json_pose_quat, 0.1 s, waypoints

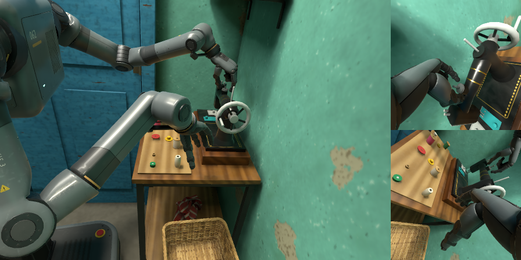R 520 -125 135, 30 -16 -94, 49 87 1, 96, tips 17 -13 122, 29 106 123, 6 107 125, -18 107 121. L 704 153 253, 21 15 -97, -79 61 -8, 19, tips 17 -21 124, 26 -71 126, 6 -44 75, -13 -40 66. Base. Camera 332 -662 548, 26 82 -50, 96 -25 10
{"right": {"position": [0.520, -0.125, 0.135], "rotation": [0.171, 0.251, 0.952, -0.041], "gripper": 0.096, "thumb": [0.017, -0.013, 0.122], "index": [0.029, 0.106, 0.123], "middle": [0.006, 0.107, 0.125], "ring": [-0.018, 0.107, 0.121]}, "left": {"position": [0.704, 0.153, 0.253], "rotation": [0.130, -0.443, 0.887, 0.022], "gripper": 0.019, "thumb": [0.017, -0.021, 0.124], "index": [0.026, -0.071, 0.126], "middle": [0.006, -0.044, 0.075], "ring": [-0.013, -0.040, 0.066]}, "base": [0.000, 0.000, 0.000]}

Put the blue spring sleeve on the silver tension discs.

{"right": {"rotation": [0.170, 0.255, 0.951, -0.043], "index": [0.029, 0.106, 0.124]}, "left": {"position": [0.695, 0.155, 0.280], "rotation": [0.131, -0.443, 0.887, 0.021], "gripper": 0.017, "thumb": [0.016, -0.023, 0.124], "index": [0.026, -0.069, 0.126], "ring": [-0.013, -0.041, 0.066]}}
